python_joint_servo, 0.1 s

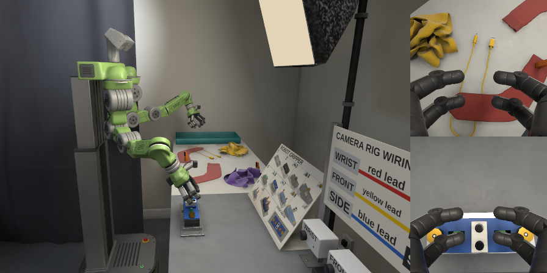R joints 60 -21 88 38 61 -104 67, 428 -560 97, 56 -1 -83, -2 -100 0, 36, tips 18 -26 131, 18 26 131, -18 26 131, -18 -26 131. L joints 36 -6 90 30 89 -137 70, 536 350 191, 37 -44 -82, -77 -64 0, 34, tips 18 25 131, 18 -25 130, -18 -25 130, -18 25 130. Torso joints 686. Base. Camera 334 -1549 604, 12 96 -25, 99 -12 2
right.servo_j([1.049, -0.359, 1.530, 0.658, 1.072, -1.816, 1.162])
right.gripper.move(0.036)
right.move_thumb(0.018, -0.026, 0.131)
right.move_index(0.018, 0.026, 0.131)
right.move_middle(-0.018, 0.026, 0.131)
right.move_ring(-0.018, -0.026, 0.131)
left.servo_j([0.630, -0.100, 1.572, 0.527, 1.555, -2.397, 1.214])
left.gripper.move(0.034)
left.move_thumb(0.018, 0.025, 0.131)
left.move_index(0.018, -0.025, 0.130)
left.move_middle(-0.018, -0.025, 0.130)
left.move_ring(-0.018, 0.025, 0.130)
torso.move(0.686)
base.move(0.000, 0.000, 0.000)

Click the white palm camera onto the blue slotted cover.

right.servo_j([1.048, -0.361, 1.512, 0.661, 1.062, -1.795, 1.145])
right.gripper.move(0.035)
right.move_index(0.018, 0.025, 0.131)
left.servo_j([0.630, -0.100, 1.571, 0.526, 1.554, -2.397, 1.214])
left.move_thumb(0.018, 0.024, 0.130)
left.move_index(0.018, -0.024, 0.131)
left.move_middle(-0.018, -0.025, 0.131)
left.move_ring(-0.018, 0.026, 0.130)
